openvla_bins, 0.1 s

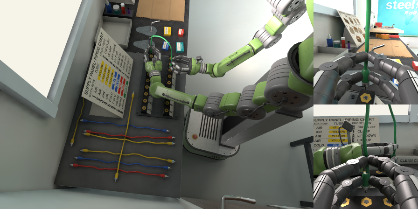R 89 -224 1042, -99 -13 -6, 10 -92 38, 0, tips 18 -4 146, 18 9 148, -18 11 146, -18 -11 146. L -31 -309 1072, -13 -93 35, 99 -11 9, 0, tips 18 8 147, 18 -4 145, -18 -11 145, -18 11 145. Base. Camera 1776, 3 -39 -92

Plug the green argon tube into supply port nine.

128 129 132 128 128 128 0 128 128 128 128 128 128 128 128 128 128 128 128 128 130 131 130 127 127 0 128 128 128 128 128 128 128 128 128 128 128 128 128 128 128
